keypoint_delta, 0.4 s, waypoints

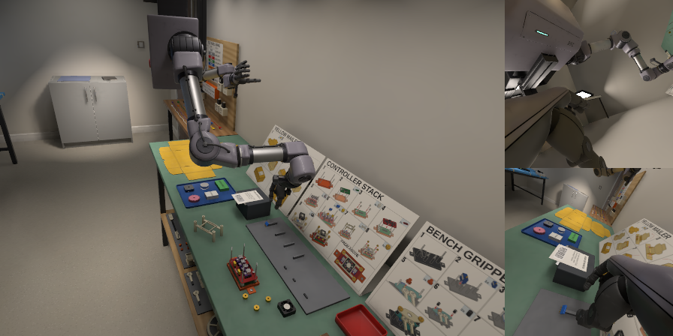R 131 606 949, -14 99 -4, -21 0 98, 20, tips 15 22 124, 23 70 126, 5 44 74, -11 40 66, -27 38 60. L 21 230 1455, 87 -18 -45, 49 39 78, 96, tips 15 12 123, 26 -105 124, 5 -106 125, -16 -106 122, -40 -102 103. Base. Camera 727, 3 44 90, 100 -7 0

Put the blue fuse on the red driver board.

R542571518424471479428475463t500507499i499492499m500500499r500500499l500500499 L500500501500499499500500499t500500500i500500500m500500500 B500500500
